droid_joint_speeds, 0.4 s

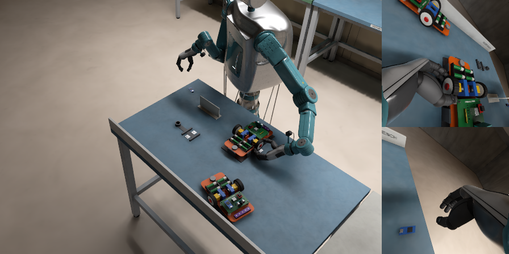R joints 16 -5 -38 131 -34 -115 44, 390 -91 123, 7 6 -100, 89 -45 3, 21, tips 15 29 124, 24 65 125, 6 65 125. L joints -32 38 55 68 109 -90 7, 194 541 49, 25 -93 -26, -76 -36 54, 51, tips 15 -14 124, 25 -80 125, 7 -81 125. Torso joints 351. Base. Camera 895 1643 1389, -21 -69 -69, -95 30 0

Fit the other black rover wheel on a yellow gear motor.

[0.00, 0.00, 0.00, 0.00, 0.00, 0.00, 0.00, 0.78, 0.000, 0.000, 0.000, 0.000, 0.000, 0.000, 0.000, 0.000, 0.000, -0.01, -0.02, 0.00, 0.06, -0.01, 0.02, 0.03, 0.59, -0.010, 0.113, 0.035, 0.009, -0.061, 0.013, 0.000, -0.058, 0.015, 0.000, 0.000, 0.000, 0.002]
